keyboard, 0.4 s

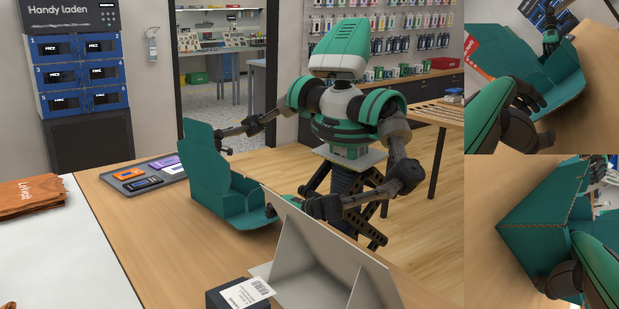R -109 677 1428, -47 81 -34, 57 -1 -82, 5, tips 14 38 124, 21 59 125, 4 57 125, -12 56 121, -27 55 109. L 141 638 1090, -40 87 30, 56 49 -67, 36, tips 15 -21 124, 20 -73 125, 4 -72 126, -12 -73 122, -28 -75 109. Base. Camera 706, -1 35 94, 100 2 0

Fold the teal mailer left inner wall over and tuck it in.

R> d1 r19 s1 thumb -2 -9 3 index 0 5 1 middle 0 3 1 ring 1 1 -1 little 0 1 0 L> x1
